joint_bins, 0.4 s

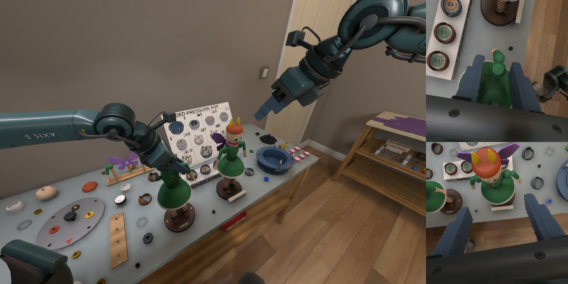R joints 124 35 -96 97 -69 65 15, 495 -43 1152, 38 44 -81, 76 -65 0, 65. L joints 124 70 -116 131 -87 55 16, 410 188 990, 38 -39 -84, -72 -70 -1, 31. Torso joints 338. Base. Camera 116 20 1287, 82 19 -54, 22 -97 0

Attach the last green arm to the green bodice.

128 128 128 128 128 128 128 151 135 136 133 130 138 138 122 74 128 128 128 128
